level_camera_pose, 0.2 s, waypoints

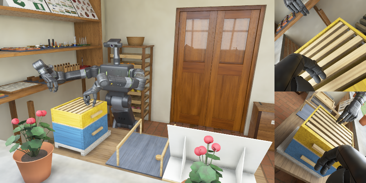R -661 425 1496, 0 100 0, 91 0 -42, 27, tips 15 25 124, 24 68 126, 6 68 126, -10 40 66, -21 39 60. L -320 466 1300, -6 100 3, 92 6 -38, 26, tips 14 -26 124, 24 -68 126, 7 -67 125, -10 -42 58, -22 -41 52. Base. Camera 785, 0 27 96, 100 -1 0
R335606624500600500591500458027t500500500i500500500m500500500r500500500l500500500 L420616575494600503592506462026t500500500i500500500m500500500r500500500l500500500 B500500500

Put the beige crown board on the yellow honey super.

Rr500500499 L420612575494600503592506462028t501501500i500498500r500502506l501502505
